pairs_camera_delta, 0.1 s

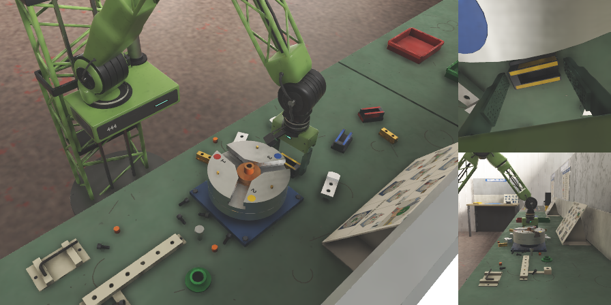R 162 26 1110, -2 69 72, -75 -49 45, 83. Base. Camera 838, 2 -70 -72

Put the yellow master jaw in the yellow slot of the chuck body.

position x=+0 y=+0 z=+0 grip=-40
